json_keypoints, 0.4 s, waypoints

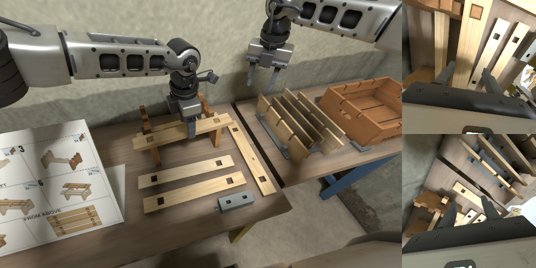R 537 -296 219, 0 0 -100, -59 -80 0, 54. L 468 -51 152, 0 1 -100, -99 -16 0, 63. Base. Head -12 50. Camera 116 -17 533, 63 -13 -77, -21 -98 0
{"right": {"points": [537.5, -296.2, 338.5, 559.5, -266.3, 218.5, 515.4, -326.2, 218.5]}, "left": {"points": [467.7, -51.2, 272.4, 426.4, -57.1, 152.4, 508.9, -44.1, 152.4]}, "base": [0.0, 0.0, 0.000], "head": [-0.211, 0.872]}

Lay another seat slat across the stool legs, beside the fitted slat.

{"right": {"points": [461.6, -216.0, 296.9, 493.3, -187.0, 176.5, 428.0, -245.6, 177.2]}, "left": {"points": [362.9, 19.2, 346.3, 321.5, 13.4, 226.3, 403.9, 26.4, 226.3]}, "base": [0.1, 0.0, 0.000]}
